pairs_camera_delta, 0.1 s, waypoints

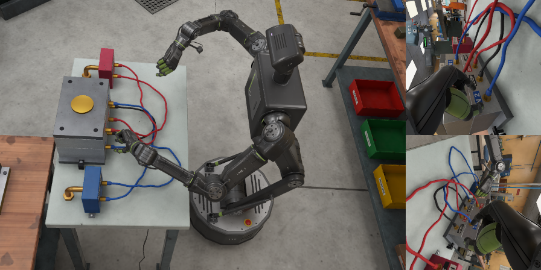R -197 -289 1853, -80 35 49, 4 84 -54, 17, tips 15 24 124, 15 70 125, 6 43 74, -10 40 66, -21 39 60. L -360 40 1748, -82 25 51, -4 87 -48, 18, tips 17 -24 124, 15 -69 125, 6 -44 68, -10 -41 61, -22 -40 55. Base. Camera 1620, 14 -54 -83

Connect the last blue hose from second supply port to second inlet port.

R: position x=+0 y=+0 z=+0 rotation rx=+0.0 ry=+0.0 rz=+0.1 grip=+1 thumb thumb_x=+0 thumb_y=+0 thumb_z=+0 index index_x=+1 index_y=+1 index_z=+0 middle middle_x=+0 middle_y=+1 middle_z=+0 ring ring_x=+0 ring_y=+0 ring_z=-1 little little_x=+0 little_y=+1 little_z=+0 | L: position x=+18 y=-4 z=-14 rotation rx=+0.3 ry=+0.6 rz=-0.3 grip=+1 thumb thumb_x=-1 thumb_y=+0 thumb_z=+0 index index_x=+0 index_y=+0 index_z=+0 middle middle_x=+0 middle_y=+1 middle_z=+4 ring ring_x=+0 ring_y=+0 ring_z=+4 little little_x=+0 little_y=+1 little_z=+3 | base forward=+0 left=+0 turn_left=+0.0
